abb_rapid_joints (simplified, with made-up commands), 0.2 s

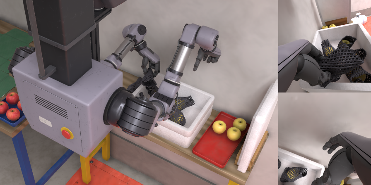R joints 47 -9 94 -5 -109 12, 616 -196 324, -10 17 -98, 99 -11 -12, 81, tips 15 -1 124, 25 94 126, 5 95 125, -11 40 66, -27 38 60. L joints 44 -13 66 31 -103 -43, 581 32 168, -30 -11 -95, -38 92 2, 6, tips 15 -35 124, 21 -57 125, 5 -55 125, -11 -41 62, -27 -38 56. Torso joints 518. Base. Camera -654 -622 1376, 63 36 -69, 52 -85 3
T_ROB_R: MoveAbsJ [46.6,-8.8,94.0,-5.0,-109.5,11.8], v10, fine, tool0;
T_ROB_R: g_MoveTo 80.7;
T_ROB_R: Set_thumb [14.5,-1.3,124.3];
T_ROB_R: Set_index [24.8,94.3,125.5];
T_ROB_R: Set_middle [5.0,94.6,125.3];
T_ROB_R: Set_ring [-11.3,40.3,65.9];
T_ROB_R: Set_little [-27.0,37.6,59.6];
T_ROB_L: MoveAbsJ [44.5,-13.2,66.5,30.9,-103.2,-42.7], v10, fine, tool0;
T_ROB_L: g_MoveTo 6.2;
T_ROB_L: Set_thumb [14.8,-35.1,124.2];
T_ROB_L: Set_index [21.4,-57.3,124.9];
T_ROB_L: Set_middle [5.0,-55.4,125.3];
T_ROB_L: Set_ring [-11.5,-40.9,62.3];
T_ROB_L: Set_little [-27.2,-37.9,56.2];
Set_torso [518.3];
Set_base [0.0,0.0,0.0];

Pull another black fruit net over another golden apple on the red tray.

T_ROB_R: MoveAbsJ [46.6,-8.8,94.0,-4.9,-109.5,11.8], v10, fine, tool0;
T_ROB_R: g_MoveTo 81.2;
T_ROB_R: Set_thumb [14.6,-1.5,124.1];
T_ROB_R: Set_index [24.6,94.2,125.6];
T_ROB_R: Set_middle [5.0,94.3,125.3];
T_ROB_R: Set_ring [-11.6,40.2,65.7];
T_ROB_R: Set_little [-27.1,37.7,59.1];
T_ROB_L: MoveAbsJ [44.7,-15.6,65.4,32.2,-101.2,-32.6], v200, fine, tool0;
T_ROB_L: g_MoveTo 5.5;
T_ROB_L: Set_thumb [14.9,-35.3,124.3];
T_ROB_L: Set_index [21.4,-56.3,124.9];
T_ROB_L: Set_middle [5.0,-55.2,125.3];
T_ROB_L: Set_ring [-11.5,-41.0,62.7];
T_ROB_L: Set_little [-27.2,-38.2,57.1];
